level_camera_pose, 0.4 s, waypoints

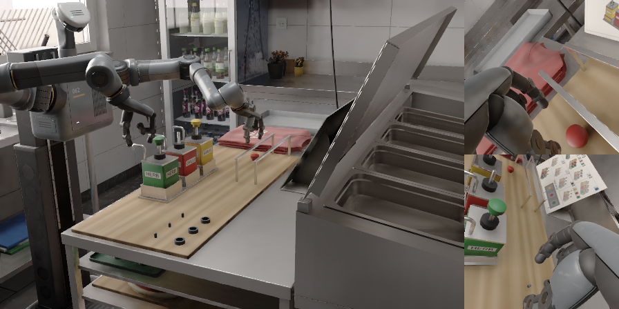R -265 408 1411, -3 100 -2, 88 3 48, 28, tips 16 16 124, 26 77 125, 6 44 75, -13 40 67. L 69 549 1912, -1 100 6, -62 4 -78, 30, tips 17 -14 124, 26 -78 125, 6 -44 75, -13 -40 67. Base. Camera 649, -1 31 95, 100 2 0
R434602603497600498588503548028t500500500i500500500m500500500r500500500 L517637728499600506438504422030t500500500i500500500m500500500r500500500 B500500500

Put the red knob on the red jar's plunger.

Ri499500500m500500499 L517647729499600507441505419030i500501500m500500499
